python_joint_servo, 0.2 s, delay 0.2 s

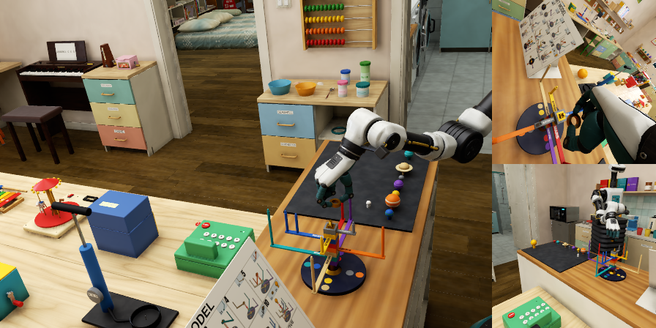R joints 49 9 69 0 -82 10, 654 -336 217, 0 0 -100, 96 -27 0, 15, tips 17 22 107, 18 61 109, 6 44 66, -10 42 58, -22 41 53. Torso joints 443. Base. Camera 1343 404 894, -46 -76 -46, -81 57 -13
arm.servo_j([0.847, 0.165, 1.210, -0.007, -1.422, 0.183])
arm.gripper.move(0.015)
arm.move_thumb(0.017, 0.022, 0.107)
arm.move_index(0.018, 0.061, 0.109)
arm.move_middle(0.006, 0.044, 0.066)
arm.move_ring(-0.010, 0.042, 0.058)
arm.move_little(-0.022, 0.041, 0.053)
torso.move(0.443)
base.move(0.000, 0.000, 0.000)

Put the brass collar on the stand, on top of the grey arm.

arm.servo_j([0.881, 0.152, 1.076, -0.023, -1.319, 0.186])
arm.gripper.move(0.012)
arm.move_thumb(0.016, 0.024, 0.105)
arm.move_index(0.019, 0.056, 0.107)
arm.move_middle(0.006, 0.044, 0.068)
arm.move_ring(-0.010, 0.042, 0.060)
arm.move_little(-0.021, 0.041, 0.054)
base.move(0.000, 0.000, 0.001)
